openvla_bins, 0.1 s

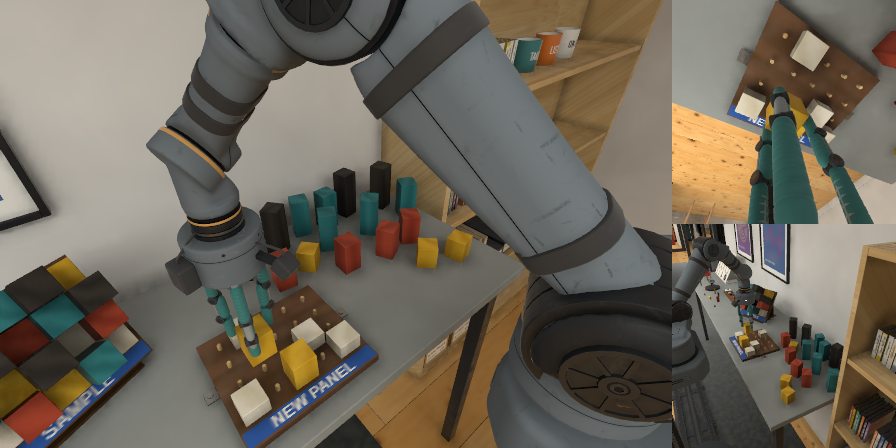R -132 164 540, 6 82 57, -34 -52 78, 51. Base. Camera 557, -5 -82 -57

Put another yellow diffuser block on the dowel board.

128 132 131 128 128 128 64 128 128 128
